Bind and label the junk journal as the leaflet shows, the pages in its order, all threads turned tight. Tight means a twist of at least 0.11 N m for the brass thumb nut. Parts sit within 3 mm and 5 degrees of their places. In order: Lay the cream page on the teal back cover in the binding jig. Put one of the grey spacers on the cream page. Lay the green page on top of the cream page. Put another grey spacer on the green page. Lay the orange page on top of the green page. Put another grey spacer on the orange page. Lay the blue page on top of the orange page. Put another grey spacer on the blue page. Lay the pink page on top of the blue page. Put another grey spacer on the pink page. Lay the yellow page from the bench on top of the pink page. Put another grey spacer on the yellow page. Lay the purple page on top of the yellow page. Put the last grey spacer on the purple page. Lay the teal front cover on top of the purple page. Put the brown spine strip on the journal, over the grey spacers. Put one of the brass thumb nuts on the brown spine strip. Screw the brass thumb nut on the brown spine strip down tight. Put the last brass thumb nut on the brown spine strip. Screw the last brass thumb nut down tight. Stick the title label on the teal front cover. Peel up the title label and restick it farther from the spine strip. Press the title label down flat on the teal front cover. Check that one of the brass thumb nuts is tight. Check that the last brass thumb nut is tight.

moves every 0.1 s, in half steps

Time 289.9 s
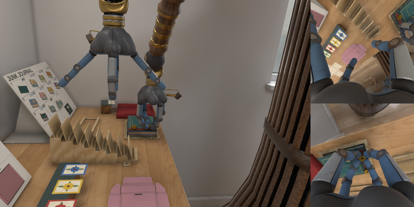C517 R500591467500600500419500441017t500482678i518500678m500519677r481499677e527435413 L471539407500600500488500599070t500551679i646500657m500461680r354500657e488410322

R502498501500594500500e496502505 Lt500487500m500513500
R502498501499594502500t500509495m500488494e496502505 Lt500489500m500511500
R501498503499594502500e496502505 Lt500489500m500506500
R501498503498592499500e496504503 Lt500488500m500504499
R502498501500574500500e496500505 Lt500488500
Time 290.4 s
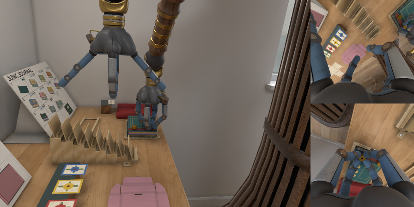C517 R500591467500600500404500528017t500482678i518500678m500519678r481499677e527436414 L471539407500600500488500599035t500532679i646500657m500477679r354500657e488410322

R502500501500554500500t500507496i491500496m500490495r509500496e497502501 Lt500499499i499500501m500505498r501500501
R502498501499532502500t500503498i497500498m500496498r503500498e504508497 Lt500499500i500499500m500501500r500499500
Rt500499500i501500500m500501500r499500500e508510493 Lt500498500m500501500
R504500502500486500500t500499500i501500500 Lt500493498i498500501m500505497r502500502
R504500502500462500500t500498500i502500500m500502500r499500500e520522483 Lt500499500i500501500m500499500r500500499
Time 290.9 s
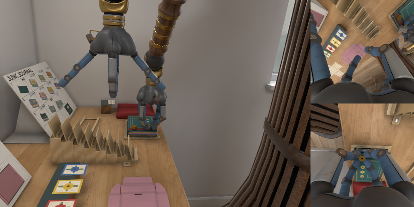C517 R500591467500600500417500556020t500480678i520500678m500520678r479499678e529437412 L471539407500600500488500599022t500522678i645500658m500481678r355500659e488410322

R503500504500432500500t500498500i502500500m500502500r498500500 Lt500500501i501500499
R504500502500408500500t500495500i505500500m500505500r495500500e545548466 Lr498500498
R502498501500398500500t500494500i506500500m500506500r494501500 Lr497500497
R502500501500396500500i506500501m500505501r495501501e552560470 Lr497500497
R504500502500396500500t500497501 Lr495500496
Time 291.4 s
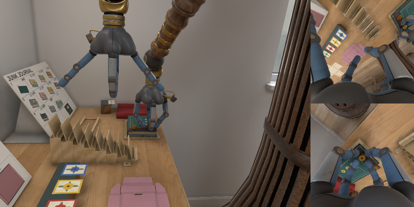C517 R500591467500600500401500485031t500474678i525500678m499525678r475499678e541450403 L471539407500600500488500599024t500522679i646500657m500479678r358500661e488410323

R504500502499398502500 Lr495500496
R502500501499398502500e553562483
R501500503500396500500
R502498501500396500500
R502500501500396500500e551566496
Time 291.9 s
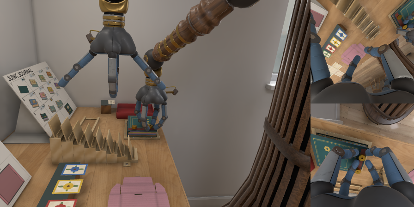C517 R500591467500600500469501405035t500472679i527500679m499527679r473500679e556466399 L471539407500600500488500599024t500522679i646500657m500479678r354500658e488410323

R503500504499396502500
R504500502499398502500e550570507
R502500501500398500500
R502500501500396500500e549572517
R504500502498396499500
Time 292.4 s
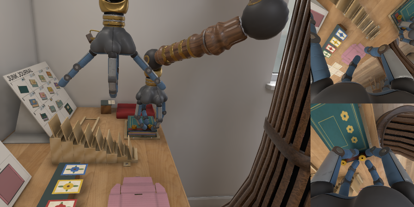C517 R500591467500600501555501416035t500472679i527500679m499527679r473500679e572485400 L471539407500600500488500599024t500522679i646500657m500479678r354500658e488410323

R503500504497398501500e545572526
R501500503499398502500
R504500502500396500500e546574538
R504498502498396499500
R501500503497398501500e540574551
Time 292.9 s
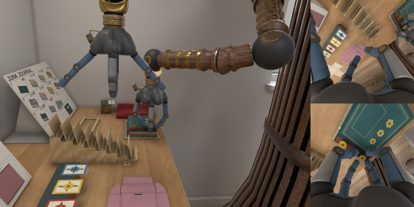C517 R500591467500600501600500501035t500472679i527500679m499527679r473500679e585505409 L471539407500600500488500599024t500522679i646500657m500479678r354500658e488410323

R501500503497398501500
R503500504500396500500
R502500501500396500500e533570569
R502500501498398499500
R503500504498398499500e524566583
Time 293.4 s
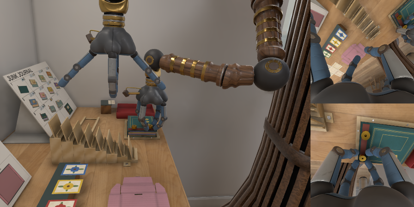C517 R500591467500600501544499590035t500472679i527500679m499527679r473500679e596524427 L471539407500600500488500599024t500522679i646500657m500479678r354500658e488410322

R503500504498400499500t500503500i498500500m501498500r502500500
R503500504498420499500t500508500i492500500m501492500r507500500e506530547
R501500503496444500500t500512500i488500500m500488500r512500500e493498501
R501500498497470501500t500502499i497500499m500497499r503500499e488486479
R503500499500488500500t500505497i492500496m500492496r508500496e488488479
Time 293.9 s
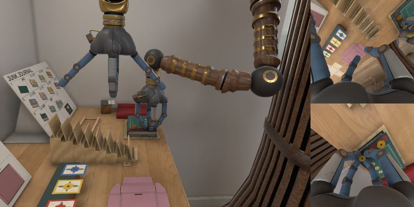C517 R500591467500600500480500598020t500481679i520500679m500520680r480500679e599530435 L471539407500600500488500599024t500522679i646500657m500479678r354500658e488410322

Rt500508495i489500493m500487492r512500493
R503498504t500510496i486500493m500484492r515500493
Rt500508496
Rr513501493
Ri487501493
hold
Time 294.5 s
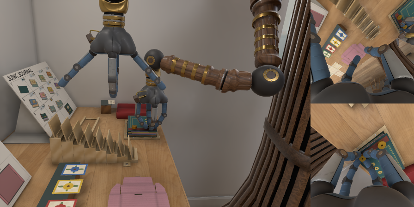C517 R500592467500600500479500598018t500482678i519499678m500520679r482499678e599530434 L471539407500600500488500599024t500522679i646500657m500479678r354500658e488410322

R502498501500508500500e488484479
R501498503500526500500e477462451
R502498501500552500500e476458448
R502498501500580500500
R502498501500598500500i487503493e465440434
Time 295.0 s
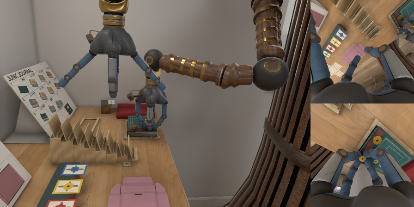C517 R500592467500600500517500598017t500482678i519498678m501519678r482501678e594520422 L471539407500600500488500599024t500522679i646500657m500479678r354500658e488410322

R502498501502604501500
R502498501502604501500
R504498502502604501500e457428448
R504496502502604501500t500508496i487504493m498486492r512498493
R502498501500604500500
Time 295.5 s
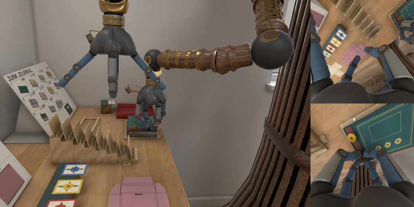C517 R500592467500600500592500538017t500482678i519499678m501519679r482501678e582501407 L471539407500600500488500599024t500522679i646500657m500479678r354500658e488410323

R502498501500604500500e449430468
R502498501502602501500
R502498501502602501500
R502496501500604500500e446432483
R502498501500604500500
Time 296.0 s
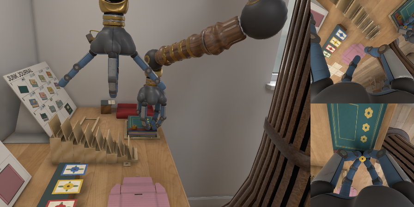C517 R500592467500600500587500452017t500482678i519499678m500519678r482500678e568481399 L471539407500600500488500599024t500522679i646500657m500479678r354500658e488410323

R502498501500604500500
R503498499500604500500e445434500
R502498501501602498500
R502498501500602500500
R502498501500604500500e447442512
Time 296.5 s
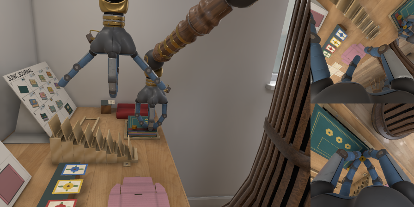C517 R500592467500600500497500400017t500482678i519499678m500519678r482500678e553462399 L471539407500600500488500599024t500522679i646500657m500479678r354500658e488410323

R502498501500604500500
R502498501500604500500
R502498501500604500500
R502498501500602500500e445450531
R502498501500602500500
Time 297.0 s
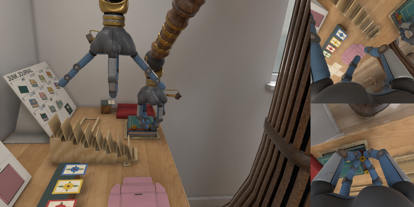C517 R500592467500600500414500449017t500482678i519499678m500519678r482500678e538447405 L471539407500600500488500599024t500522679i646500657m500479678r354500658e488410323

R502498501500604500500
R501498503500602500500t500509495i487504493m500487493
R501498503500598500500e458464535
R502498501499590502500e477484520
R502498501499570502500e491496509
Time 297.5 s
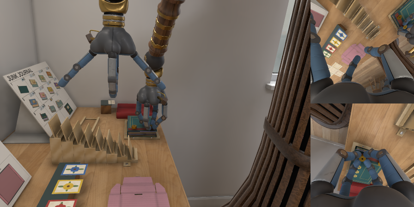C517 R500592467500600501408500540017t500482678i519500678m500519678r482500678e527436414 L471539407500600500488500599024t500522679i646500657m500479678r354500658e488410322

R502498501500546500500t500506497i491503496m500491496r508500496e497504501
R501498503500524500500t500501499i498500499m500498499r502500499e504506495
R501498503500504500500t500499500i501500500m500501500r499500500e508512493
R502498501500480500500t500499500i502500500r499500500e515520487
R502500501500454500500t500498500i502501500m500502500r499500500
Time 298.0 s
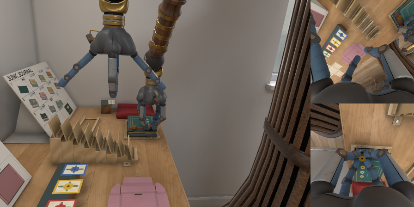C517 R500592467500600501418500557021t500480678i520499678m500521679r480500678e529438411 L471539407500600500488500599024t500522679i646500657m500479678r354500658e488410322

R504500502500424500500i503500499m500502499r498500499
R504498502499404502500t500493500i506500500m500506500r494500499e547552467
R504500502500396500500r494500500
R504500502500396500500i505500501e552558472
R502500501500396500500
